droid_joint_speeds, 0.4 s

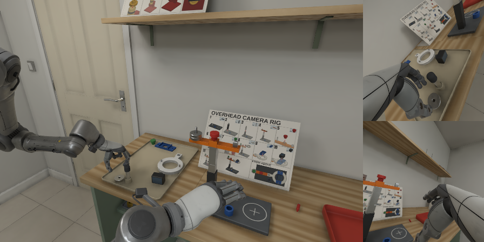R joints 32 17 -50 84 -28 -21 87, 709 78 224, 46 59 -66, 75 14 64, 104, tips 9 -10 133, 25 112 135, 6 113 135, -11 113 131. L joints -33 24 -9 133 -12 -74 56, 307 421 74, 0 0 -100, -77 -64 0, 51, tips 13 -17 134, 25 -84 136, 7 -84 135, -11 -44 71. Torso joints 860. Base. Camera 640 -343 624, -5 92 -38, 100 5 -1

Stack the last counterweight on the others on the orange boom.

[0.00, 0.00, 0.00, 0.00, 0.00, 0.00, 0.00, 0.00, 0.000, 0.000, 0.000, 0.000, 0.000, 0.000, 0.000, 0.000, 0.000, 0.000, 0.000, 0.000, -0.01, -0.03, -0.01, -0.11, -0.04, 0.11, 0.01, 0.51, 0.000, 0.000, 0.000, 0.000, 0.000, 0.000, 0.000, 0.000, 0.000, 0.000, 0.000, 0.000, 0.000, 0.000, 0.000, 0.000]
